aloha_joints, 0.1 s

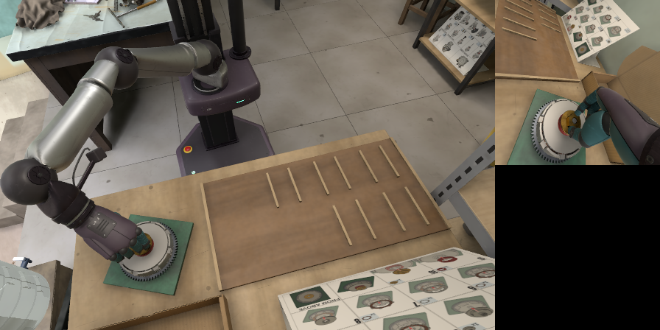R joints 49 60 54 32 -11 85 -68, 646 -275 90, 0 0 -100, 70 72 0, 10, tips 15 28 124, 15 64 125, 6 44 66, -10 41 58, -21 40 53. Torso joints 475. Camera 911 -68 689, -53 11 -84, 29 95 -6
[0.862, 1.048, 0.949, 0.566, -0.191, 1.476, -1.187, 0.11, 0.015, 0.028, 0.124, 0.015, 0.064, 0.125, 0.006, 0.044, 0.066, -0.010, 0.041, 0.058, -0.021, 0.040, 0.053, 0.475]

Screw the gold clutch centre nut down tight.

[0.879, 1.030, 0.945, 0.608, -0.187, 1.433, -1.149, 0.00, 0.020, 0.058, 0.112, 0.021, 0.034, 0.112, 0.006, 0.044, 0.063, -0.010, 0.042, 0.057, -0.021, 0.041, 0.051, 0.475]
